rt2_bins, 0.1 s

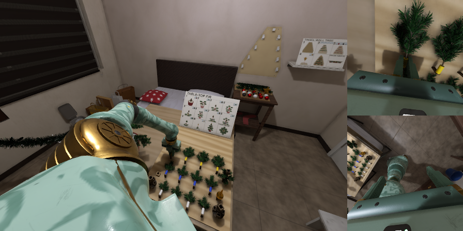R 338 -235 544, 0 0 -100, 0 -100 0, 110. L 339 529 39, 1 -1 -100, 60 -80 1, 11. Base. Head 59 36. Camera 77 75 731, 42 69 -59, 85 -52 0

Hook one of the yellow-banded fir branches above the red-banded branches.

0 128 128 128 128 128 128 0 128 128 128 128 128 128 255 128 128 128 128 128
